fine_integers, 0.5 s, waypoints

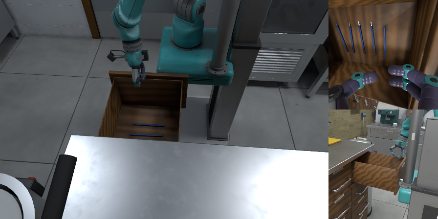R 216 314 901, -11 28 -95, 1 -96 -28, 15, tips 0 -15 108, 10 13 109, -10 14 109. Camera 73 873 1509, 6 -60 -80, -100 -9 -2
21613,31397,90067,-28543,-318,1563,1452,0,-1524,10793,967,1347,10878,-967,1390,10925

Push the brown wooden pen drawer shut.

23553,20523,89067,-27480,-689,3014,1435,0,-1502,10792,967,1312,10869,-967,1399,10918
